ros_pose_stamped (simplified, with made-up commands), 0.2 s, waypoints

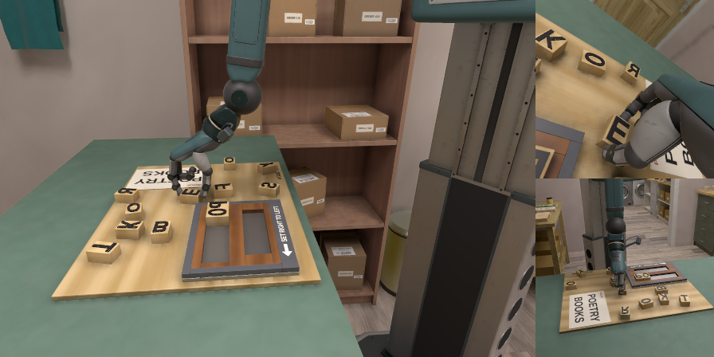R 479 -337 33, 6 5 -100, 69 -73 0, 25, tips 15 18 124, 15 71 125, 6 44 73. Base. Camera 734 325 359, -52 -76 -39, -82 57 0
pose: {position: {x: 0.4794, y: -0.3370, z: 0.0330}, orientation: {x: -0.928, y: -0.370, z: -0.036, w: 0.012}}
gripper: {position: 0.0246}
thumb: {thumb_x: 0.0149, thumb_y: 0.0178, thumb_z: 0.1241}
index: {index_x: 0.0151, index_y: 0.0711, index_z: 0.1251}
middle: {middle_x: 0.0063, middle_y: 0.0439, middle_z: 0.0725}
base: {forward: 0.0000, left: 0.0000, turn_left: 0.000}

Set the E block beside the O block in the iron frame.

pose: {position: {x: 0.4782, y: -0.3379, z: 0.0322}, orientation: {x: -0.954, y: -0.279, z: -0.103, w: 0.029}}
gripper: {position: 0.0100}
thumb: {thumb_x: 0.0160, thumb_y: 0.0238, thumb_z: 0.1231}
index: {index_x: 0.0153, index_y: 0.0660, index_z: 0.1240}
middle: {middle_x: 0.0063, middle_y: 0.0439, middle_z: 0.0697}
base: {forward: 0.0001, left: 0.0000, turn_left: 0.000}
